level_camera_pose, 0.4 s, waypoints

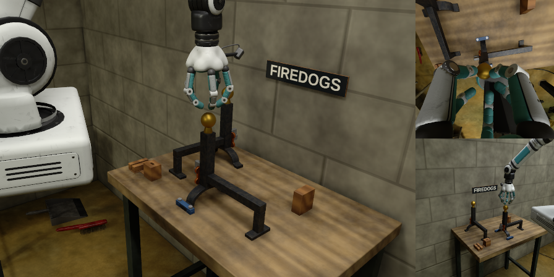R 6 281 927, 3 100 3, -40 4 -92, 43, tips 0 -35 146, 26 -9 145, 19 18 144, -7 26 142, -32 0 144. Base. Camera 582, 1 38 92, 100 -3 0
R502570482503600503460504408043t500500500i500500500m500500500r500500500l500500500 B500500500

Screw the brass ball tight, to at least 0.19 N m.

R498563478512598513474515405085t500484501i521494502m511522503r478515504l484485502
